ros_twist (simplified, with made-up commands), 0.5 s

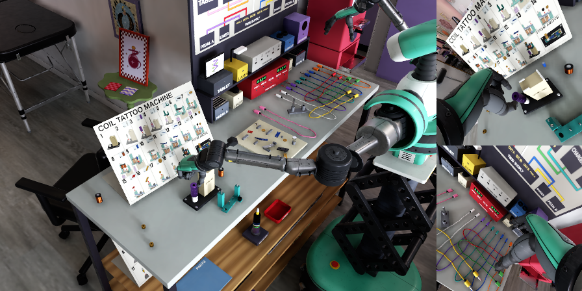R 470 -262 1198, 0 0 -100, 99 17 0, 96, tips 15 -12 123, 21 106 124, 4 106 125, -13 107 122, -28 104 102. L 468 684 1010, 4 2 -100, -100 0 -4, 17, tips 15 -24 125, 16 -70 126, 6 -43 74, -10 -40 66, -21 -39 59. Base. Camera -204 1332 1950, 50 -58 -65, -76 -65 0

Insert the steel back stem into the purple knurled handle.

right_twist: {linear: {x: 0.000, y: 0.000, z: 0.000}, angular: {x: 0.00, y: 0.00, z: 0.00}}
right_gripper: {position: 0.096}
right_thumb: {thumb_x: 0.000, thumb_y: 0.000, thumb_z: 0.000}
right_index: {index_x: 0.000, index_y: 0.000, index_z: 0.000}
right_middle: {middle_x: 0.000, middle_y: 0.000, middle_z: 0.000}
right_ring: {ring_x: 0.000, ring_y: 0.000, ring_z: 0.000}
right_little: {little_x: 0.000, little_y: 0.000, little_z: 0.000}
left_twist: {linear: {x: 0.000, y: -0.005, z: 0.047}, angular: {x: 0.00, y: 0.00, z: 0.00}}
left_gripper: {position: 0.010}
left_thumb: {thumb_x: 0.000, thumb_y: -0.012, thumb_z: 0.000}
left_index: {index_x: 0.000, index_y: 0.009, index_z: 0.000}
left_middle: {middle_x: 0.000, middle_y: 0.000, middle_z: 0.000}
left_ring: {ring_x: 0.000, ring_y: 0.000, ring_z: 0.000}
left_little: {little_x: 0.000, little_y: 0.000, little_z: 0.000}
cmd_vel: {linear: {x: 0.000, y: 0.000}, angular: {z: 0.000}}
